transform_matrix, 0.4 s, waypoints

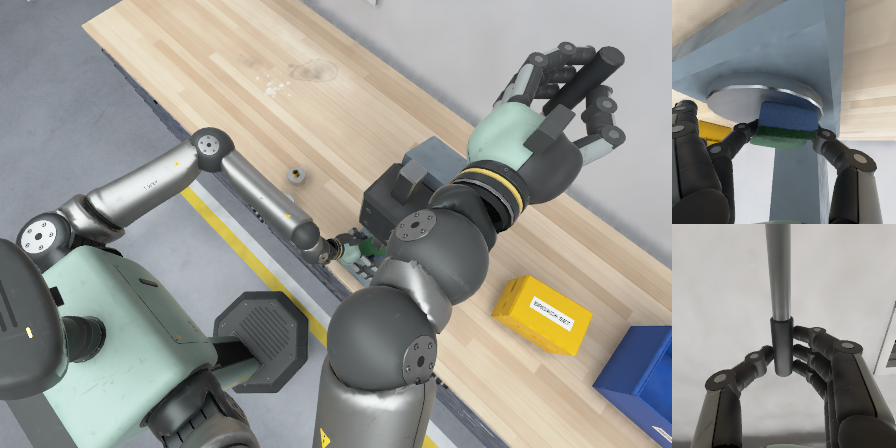R 670 -289 797, 100 2 -3, -2 100 0, 18, tips 0 -19 145, 23 17 147, 0 16 146, -23 15 147. L 585 -172 86, 61 -32 -73, 46 89 -1, 46, tips 0 35 145, 23 -96 135, 0 -29 148, -23 -96 135. Camera 344 -278 1049, 22 23 -95, 70 -71 -1
right matrix: -0.030 -0.024 0.999 0.670 -0.004 1.000 0.024 -0.289 -1.000 -0.004 -0.030 0.797; gripper: 0.018; thumb: 0.000 -0.019 0.145; index: 0.023 0.017 0.147; middle: 0.000 0.016 0.146; ring: -0.023 0.015 0.147
left matrix: -0.649 0.460 0.606 0.585 0.331 0.888 -0.320 -0.172 -0.685 -0.007 -0.729 0.086; gripper: 0.046; thumb: 0.000 0.035 0.145; index: 0.023 -0.096 0.135; middle: 0.000 -0.029 0.148; ring: -0.023 -0.096 0.135

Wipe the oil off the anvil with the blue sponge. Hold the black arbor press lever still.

right matrix: -0.035 -0.022 0.999 0.669 -0.002 1.000 0.022 -0.290 -0.999 -0.001 -0.035 0.798; gripper: 0.003; thumb: 0.000 -0.011 0.141; index: 0.023 0.012 0.145; middle: 0.000 0.010 0.145; ring: -0.023 0.009 0.145
left matrix: -0.650 0.457 0.607 0.564 0.337 0.889 -0.309 -0.193 -0.681 0.003 -0.732 0.086; gripper: 0.029; thumb: 0.000 0.029 0.144; index: 0.023 -0.096 0.134; middle: 0.000 -0.017 0.144; ring: -0.023 -0.096 0.134
